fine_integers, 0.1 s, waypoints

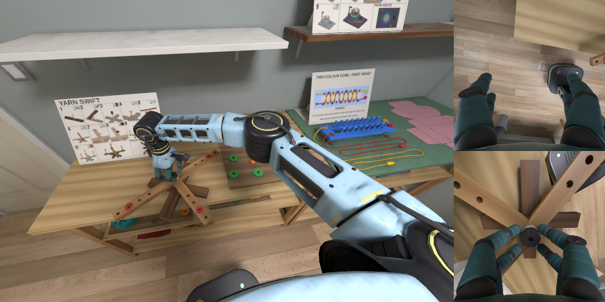R 513 59 111, 0 0 -100, -86 51 0, 25, tips 19 -21 131, 19 21 131, -19 21 131, -19 -21 131. L 430 517 282, 0 0 -100, 0 -100 0, 112, tips 19 66 131, 19 -66 131, -19 -66 131, -19 66 131. Base. Head -19 46. Camera 130 -24 592, 65 -23 -73, -33 -94 0
51335,5930,11147,15605,-27226,12,2547,1860,-2075,13110,1857,2092,13106,-1857,2079,13127,-1857,-2069,13113,43048,51713,28212,31405,6,-39,11170,1857,6610,13104,1857,-6607,13105,-1857,-6607,13105,-1857,6613,13102,0,0,0,-3379,8107

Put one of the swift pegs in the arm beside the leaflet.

51384,5225,14079,15551,-27280,-4,2597,1891,-2091,13103,1857,2081,13112,-1857,2115,13136,-1857,-2116,13126,43040,51697,28249,31415,5,-20,11170,1857,6610,13104,1857,-6607,13105,-1857,-6607,13105,-1857,6614,13101,5,-8,-1,-3537,8144
